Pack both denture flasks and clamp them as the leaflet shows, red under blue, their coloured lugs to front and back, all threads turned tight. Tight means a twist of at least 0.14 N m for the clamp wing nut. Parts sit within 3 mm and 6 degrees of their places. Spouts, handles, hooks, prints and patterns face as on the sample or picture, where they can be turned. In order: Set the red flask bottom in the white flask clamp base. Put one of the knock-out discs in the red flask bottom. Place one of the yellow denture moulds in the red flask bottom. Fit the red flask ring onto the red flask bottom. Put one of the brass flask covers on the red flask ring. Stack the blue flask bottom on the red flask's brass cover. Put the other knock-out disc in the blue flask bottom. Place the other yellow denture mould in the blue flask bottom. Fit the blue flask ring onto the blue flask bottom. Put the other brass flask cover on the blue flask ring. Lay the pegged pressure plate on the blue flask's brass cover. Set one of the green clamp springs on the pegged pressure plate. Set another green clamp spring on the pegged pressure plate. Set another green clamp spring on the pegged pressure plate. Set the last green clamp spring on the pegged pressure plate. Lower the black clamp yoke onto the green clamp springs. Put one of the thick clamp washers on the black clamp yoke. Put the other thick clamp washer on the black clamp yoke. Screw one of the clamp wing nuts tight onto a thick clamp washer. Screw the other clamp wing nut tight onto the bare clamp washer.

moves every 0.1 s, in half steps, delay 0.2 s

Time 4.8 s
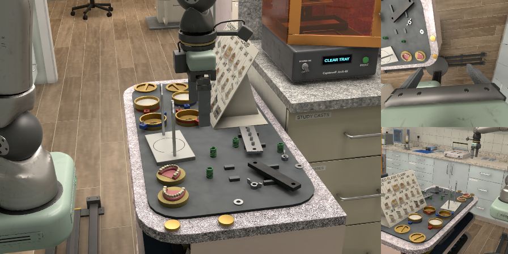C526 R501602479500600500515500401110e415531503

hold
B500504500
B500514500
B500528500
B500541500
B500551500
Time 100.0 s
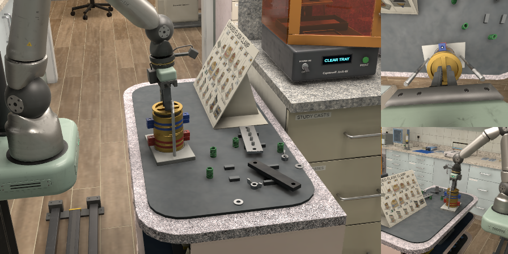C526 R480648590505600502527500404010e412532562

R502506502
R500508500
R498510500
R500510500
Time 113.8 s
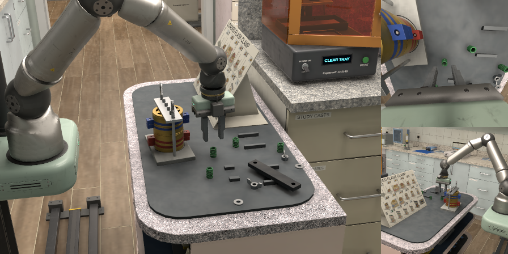C526 R512667577500600500596500528035e450555538

R498538502
R500544500
R502540500
R500528500
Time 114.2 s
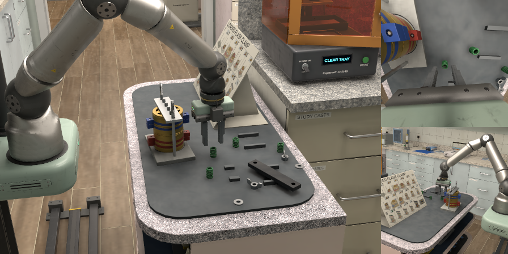C526 R512673577500600500596500529035e453558538

R500512500
hold
R500500500
R500500500500500500474
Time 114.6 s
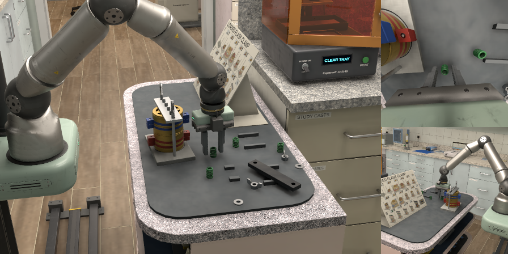C526 R512678577500600500596500529035e455560538

hold
hold
hold
hold
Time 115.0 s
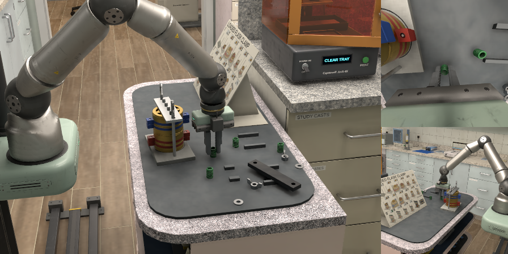C526 R512678577500600500596500529018e455560538

hold
R500484500
R500462500
R496434500
R492414504
R480404511
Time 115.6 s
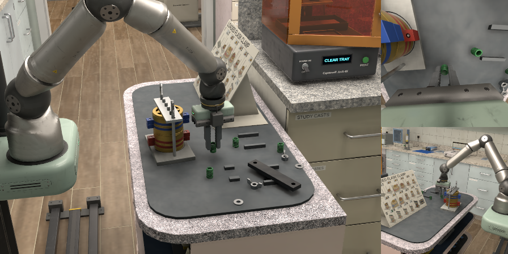C526 R512670577500600500596500529018e451556538

R469402517e438452510
R453412524e433452515
R437426532
R422446539
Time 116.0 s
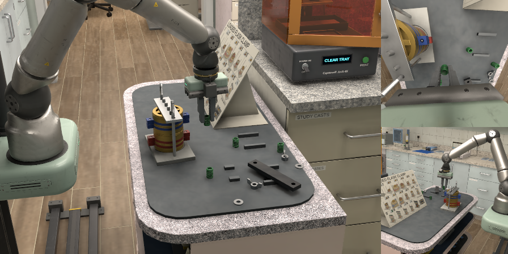C526 R505649581501600500596499529018e437545541

R414462543
R416474543
R424482541
R447498528
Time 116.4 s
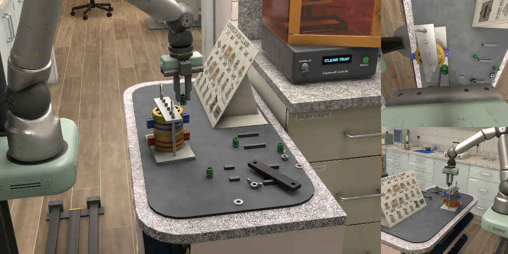C526 R487639589501600500596499529018e419535550

R469510515
R488510506
hold
hold
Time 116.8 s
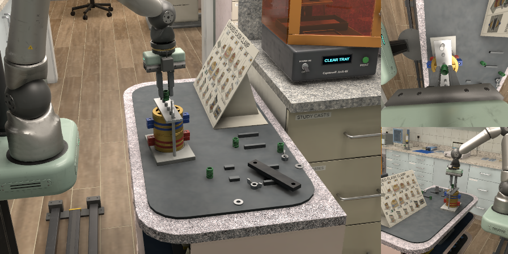C526 R478640594500600500596500529018e412533555

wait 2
R500502500
R500506500
R500508500
R502508500
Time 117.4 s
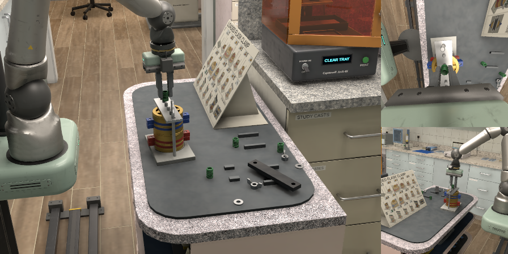C526 R478641594500600500596500529018e413533555

R502508500
R500508500
R498508500
R500508500
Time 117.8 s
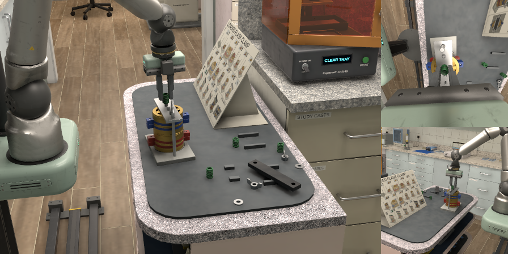C526 R479643594500600500596500529018e415533554

R500508500
R500508500
R500506500
hold
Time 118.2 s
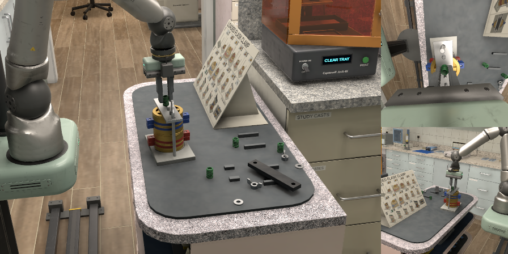C526 R478644594500600500596500529018e416534553

hold
R500500500498500500510
R500500500498500500509
hold
hold
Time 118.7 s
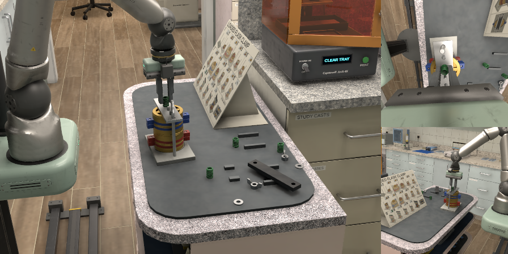C526 R478645594500600499596500529028e416534553

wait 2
R500484500
R502468500
R514466501500502500500
R534476503502504500500
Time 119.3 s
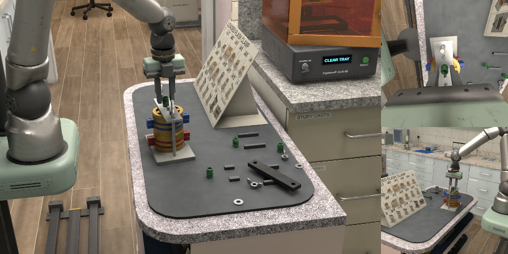C526 R479642594500600499596500529027e414533555

R560496502502504500500
R578516497500504500500
R581530477500506500500e586540459
R570536451500506500504
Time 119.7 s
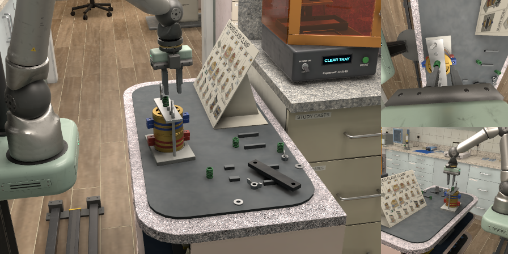C526 R488639594500600500597500526027e425537550

R553536426500506500500
R539534413500506498500
R526532403500506498503
R518532401500506500504
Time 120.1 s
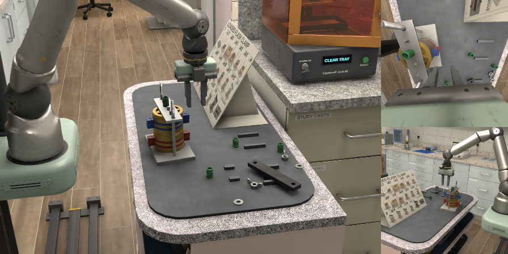C526 R503647582500600500598500522031e435544541

R514532400500506500500
R512536404500506500500
R511548418500506498500
R509558434498506498500e519528463
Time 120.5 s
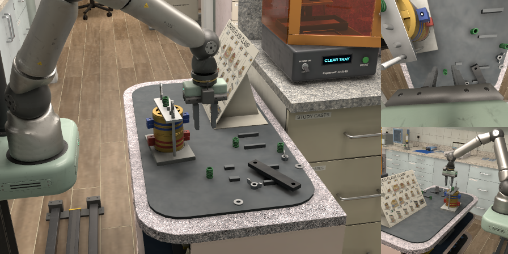C526 R507654560500600500599500517035e436547532

R505550462498504500500
R503538486500502500500
R500520498
hold
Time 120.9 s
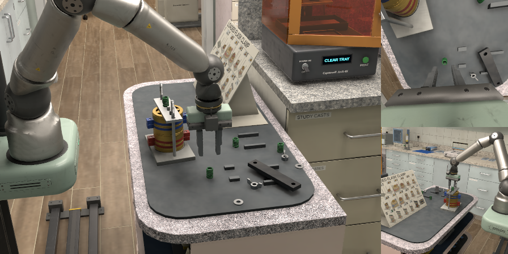C526 R509665548500600500599500514035e440553526

hold
hold
hold
R500510502
R500524504
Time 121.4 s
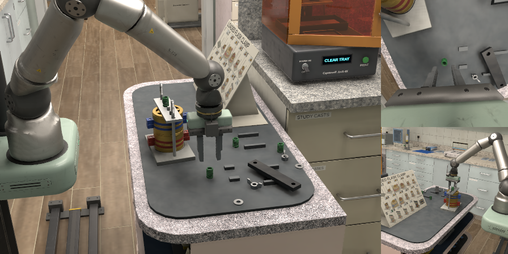C526 R509667548500600500599500513035e440553526

R498538504
R498546502
R500540500
R500528500
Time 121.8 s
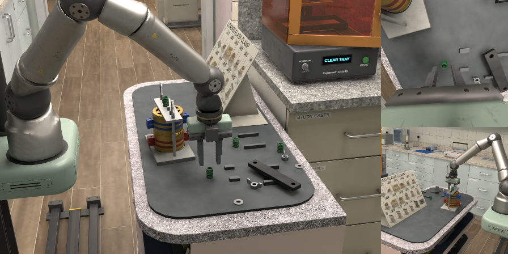C526 R508673548500600500599500513035e444556526

R500512500
hold
R500500500
R500500500500500500475
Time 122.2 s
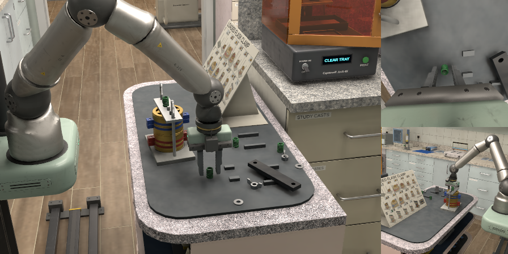C526 R508678548500600500599500513035e446558525

hold
hold
hold
hold
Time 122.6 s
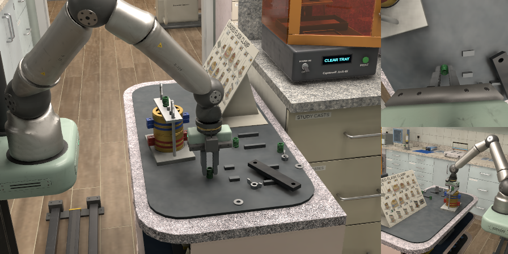C526 R508678548500600500599500513017e446558525

hold
R500486500
R500468500
R498444506
R499426514
R497420528
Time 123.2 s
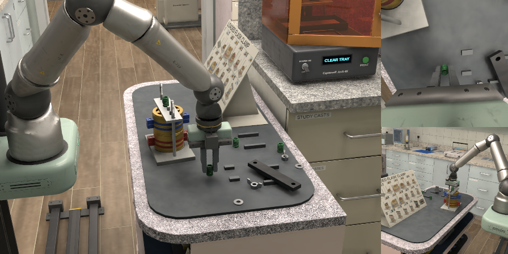C526 R508673549500600500599500513017e442554526

R496422546
R495438566
R493454582e491482534
R489464588
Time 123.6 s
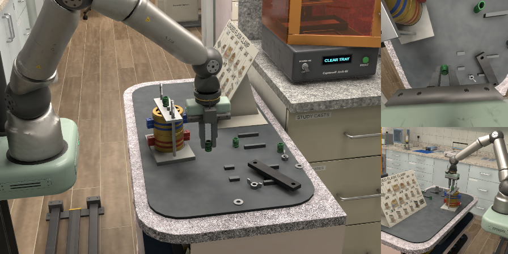C526 R508656557501600500599500513017e436547533

R483464587
R471464583
R455464574
R436464554
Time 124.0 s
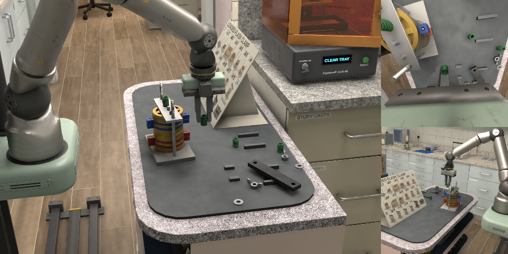C526 R504647576500600500599500513017e433543542

R425464533
R423472515
R432484505
R454498500
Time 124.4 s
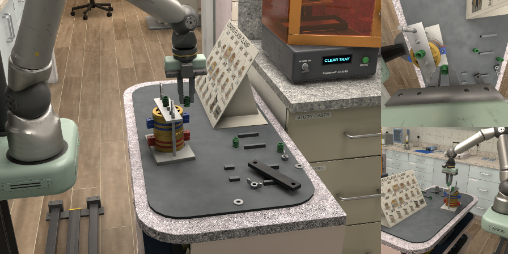C526 R489640586501600500599499513017e417534551

R476510501
R492510500
R498504500
hold
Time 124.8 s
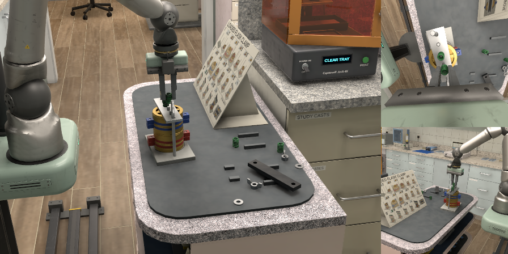C526 R481640586500600500599500513017e411532555

hold
hold
R500502498
R500506498
R500508498
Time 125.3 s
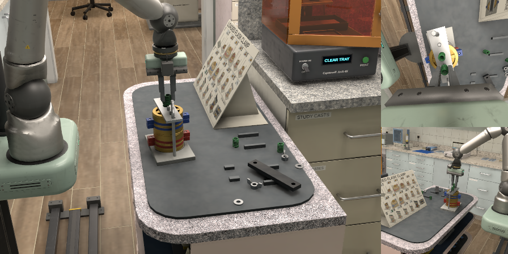C526 R481640586500600500599500513017e411532555

R500508500
R500508500
R500508500
R500508500
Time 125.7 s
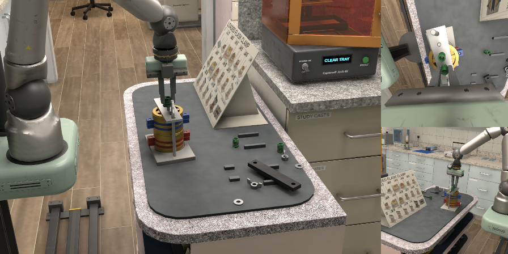C526 R481642586500600500599500513017e413533554

R500508500
R500508500
R500508500
R500506500
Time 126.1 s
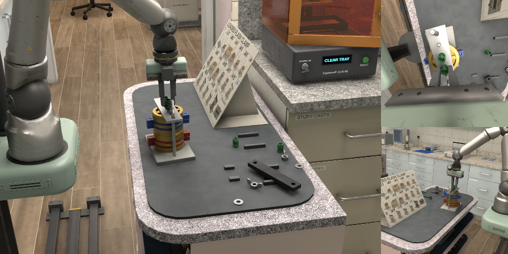C526 R481644586500600500599500513017e414533553

hold
hold
R500500500500500500510
hold
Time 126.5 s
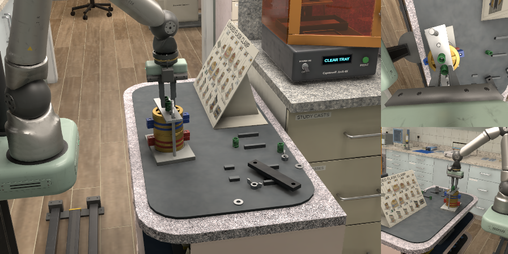C526 R481645586500600500599500513017e415533553

hold
hold
R500486500
R502470500
R510464502500498500500
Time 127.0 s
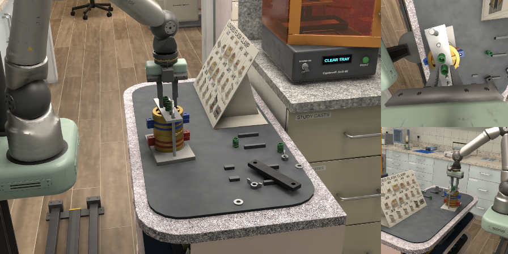C526 R481643586500600500599500513027e414533553

R524468503500496500500e508504488
R550488504500494500500e549518464
R570514505500492500500
R582538507500488500500
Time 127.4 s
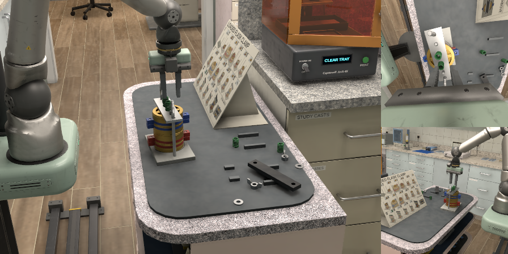C526 R486637587500600500599500516027e416534551

R586548509500488500505
R588554507500488500500
R586556507500490498500
R584554507500490498500
